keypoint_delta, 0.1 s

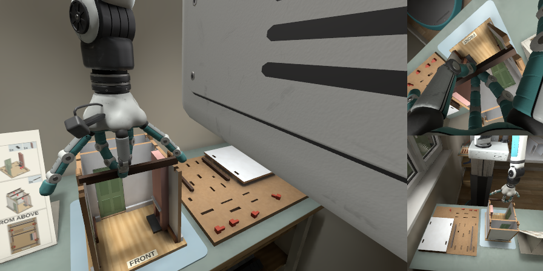R -148 211 341, 1 100 0, -52 1 85, 6, tips 0 -10 145, 111 -36 130, 6 10 146, -6 10 146, -112 -36 129. Base. Camera 469, 2 36 93, 100 -5 0

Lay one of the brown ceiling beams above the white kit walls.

R496511499500500496495500503t500522483i500500500m488482485r512480484l500500500
